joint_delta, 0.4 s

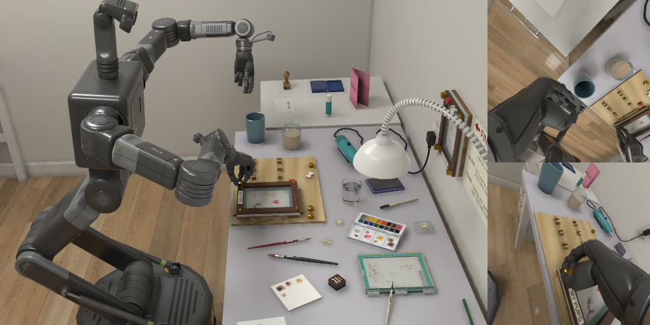R joints 86 35 -101 122 45 -54 54, 398 -6 53, 0 0 -100, 68 74 0, 10, tips 16 34 123, 23 55 125, 6 63 126, -10 43 56, -22 42 51. L joints 116 79 -109 87 119 -91 92, 421 402 201, -9 -88 -47, -5 -46 88, 23, tips 15 -27 124, 24 -66 125, 6 -66 125, -10 -40 66, -21 -39 59. Torso joints 231. Base. Camera 513 -1607 1117, -5 85 -53, 100 3 -5

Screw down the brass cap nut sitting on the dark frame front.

R483492515511462440579490t501510497i499495498m499490496r500500500l501500500 L500500500501500500501501t500500500m500500500l499500499 B500500500
